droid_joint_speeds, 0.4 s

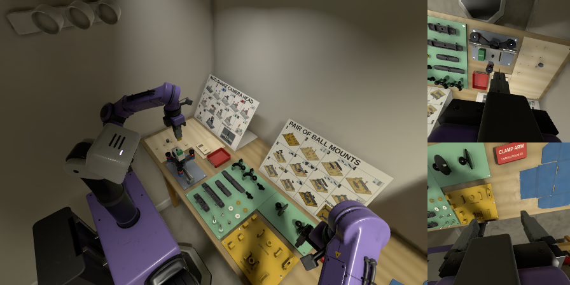R joints 169 68 41 98 56 151 142, 401 -410 228, 0 0 -100, 0 -100 0, 94. L joints 140 64 81 114 4 -146 -65, 365 254 218, 1 0 -100, 0 100 0, 1. Torso joints 620. Base. Camera 102 -371 811, 42 57 -70, 79 -61 -2

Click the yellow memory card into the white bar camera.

[0.00, 0.00, -0.01, 0.00, 0.00, 0.00, -0.01, 0.00, -0.13, 0.16, 0.12, 0.26, -0.09, 0.09, 0.07, 1.00, 0.000, 0.000, 0.000, 0.000]
